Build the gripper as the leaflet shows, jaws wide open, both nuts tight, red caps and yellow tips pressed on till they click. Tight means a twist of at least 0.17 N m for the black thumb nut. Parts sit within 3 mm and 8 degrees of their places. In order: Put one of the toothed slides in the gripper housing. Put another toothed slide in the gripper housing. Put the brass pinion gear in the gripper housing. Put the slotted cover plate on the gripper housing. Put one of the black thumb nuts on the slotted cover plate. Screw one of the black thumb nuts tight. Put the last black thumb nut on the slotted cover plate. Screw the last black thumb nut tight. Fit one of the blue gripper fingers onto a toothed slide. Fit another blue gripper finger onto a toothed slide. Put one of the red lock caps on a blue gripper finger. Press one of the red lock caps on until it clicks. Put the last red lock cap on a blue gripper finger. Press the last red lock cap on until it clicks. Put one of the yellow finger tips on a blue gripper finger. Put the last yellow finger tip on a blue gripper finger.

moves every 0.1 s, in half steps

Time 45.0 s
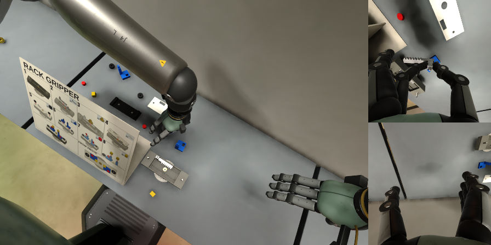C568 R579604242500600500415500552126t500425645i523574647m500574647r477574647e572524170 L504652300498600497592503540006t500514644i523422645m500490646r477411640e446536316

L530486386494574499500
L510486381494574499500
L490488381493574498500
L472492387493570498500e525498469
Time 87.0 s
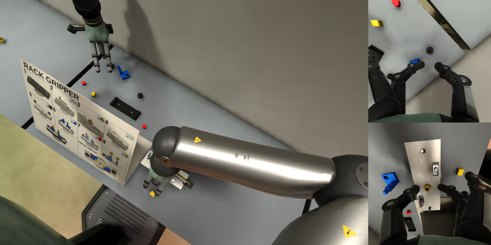C568 R497660267499600502447501415038t500470645i523578645m500525646r477578645e560554246 L433654385500600500492500600020t500520645i523398629m500482647r477398629e384549337

hold
R497498502
R498498504
R498498504
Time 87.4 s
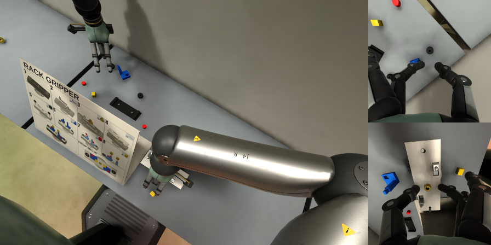C568 R497660267499600501447501415038t500470644i523578645m500525646r477578645e559554247 L433654385500600500492500600020t500520645i523398629m500482647r477398629e384549337

R496496505
R498496501
R498498501
R500500500
R500502500
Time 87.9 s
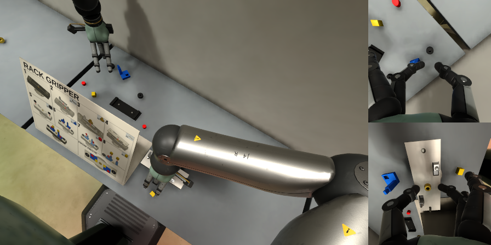C568 R497660267499600501447501415038t500470644i523578645m500525646r477578645e560554246 L433654385500600500492500600020t500520645i523398629m500482647r477398629e384549337

R499504498
R498504501
R500502503
R501500502
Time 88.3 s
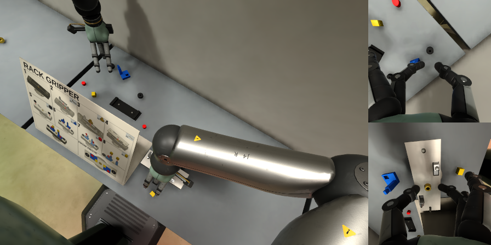C568 R497660267499600501447501415038t500470644i523578645m500526646r477578645e560554246 L433654385500600500492500600020t500520645i523398629m500482647r477398629e384549337

R502500499
hold
R502502499
R500502497
R500504497
R503502498
R503500498
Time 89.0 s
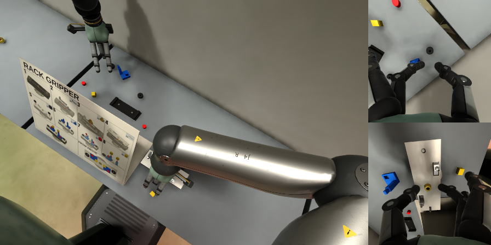C568 R497660267499600502447501415038t500470644i523578645m500526646r477578645e560554246 L433654385500600500492500600020t500520645i523398629m500482647r477398629e384549337

hold
R502498496
R501496494
R500498497
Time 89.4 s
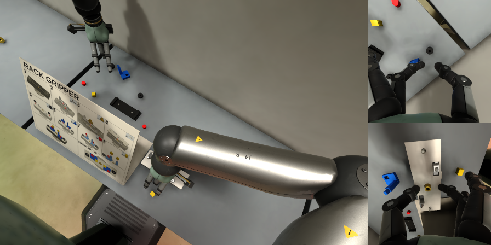C568 R498660267499600502447501415038t500470644i523578645m500526646r477578645e560554246 L433654385500600500492500600020t500520645i523398629m500482647r477398629e384549337

R499502498
R499504498
R500504497
R499504498
R496502498
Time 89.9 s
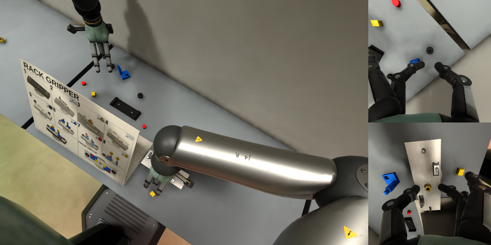C568 R498660267499600502447501415038t500470644i523578645m500526646r477578645e560554246 L433654385500600500491500600020t500520645i523398629m500482647r477398629e384549337

R498500497
R499500498
R499498498
R498496497
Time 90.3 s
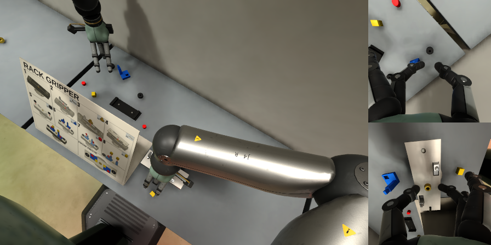C568 R497660267499600502447501415038t500470644i523578645m500526646r477578645e560554246 L433654385500600500492500600020t500520645i523398629m500482647r477398629e384549337

R499496496
R502496499
R500496500
R499500498
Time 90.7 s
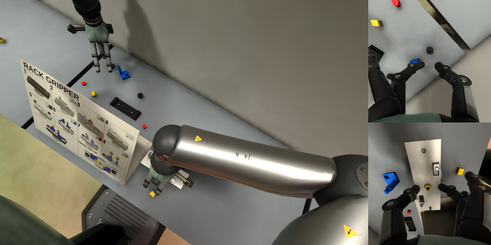C568 R497660267499600502447501415038t500470644i523578645m500526646r477578645e560554246 L433654385500600500492500600020t500520645i523398629m500482647r477398629e384549337

R499502498
R499504498
hold
R499504498
hold
R499500498
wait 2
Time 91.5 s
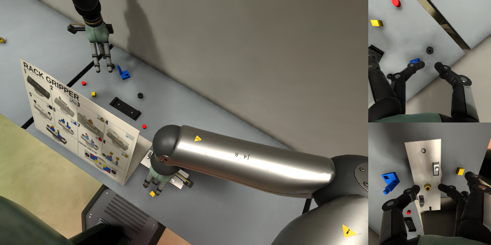C568 R497660267499600502447501415038t500470644i523578645m500526646r477578645e560554246 L433654385500600500492500600020t500520645i523398629m500482647r477398629e384549337

R499498498
hold
R500496500
R502494499
R500496497
R499500498
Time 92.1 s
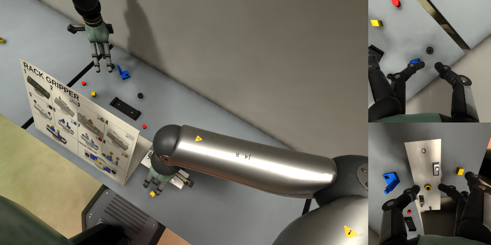C568 R497660267499600502447501415038t500470644i523578645m500526646r477578645e560554246 L433654385500600500492500600020t500520645i523398629m500482647r477398629e384549337

R499504498
hold
R499504498
R502504499
hold
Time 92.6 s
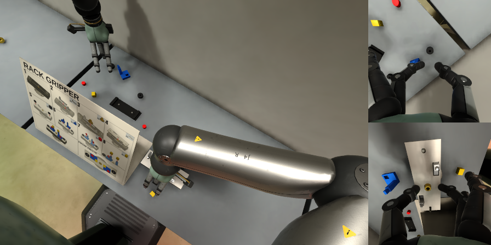C568 R497660267499600502447501415038t500470644i523578645m500526646r477578645e560554246 L433654385500600500492500600020t500520645i523398629m500482647r477398629e384549337

R499502498
R500500497
R503500498
R503498498
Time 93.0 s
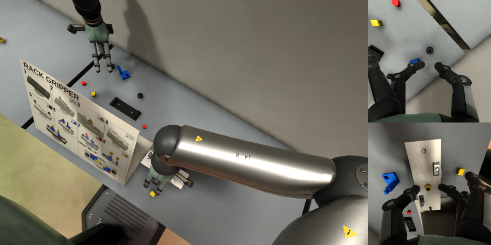C568 R498660267499600502447501415038t500470644i523578645m500526646r477578645e560554246 L433654385500600500492500600020t500520645i523398629m500482647r477398629e384549337

R499496496
R499498496
R500502497
R500504497
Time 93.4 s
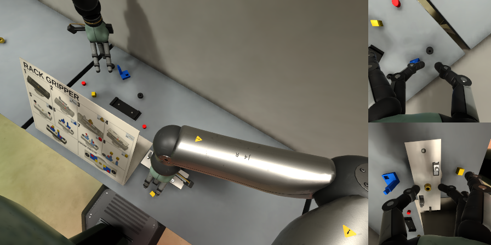C568 R498660267499600502447501415038t500470644i523578645m500526646r477578645e560555246 L433654385500600500492500600020t500520645i523398629m500482647r477398629e384549337

R500504497
hold
R502502496
R501500494
R499500496
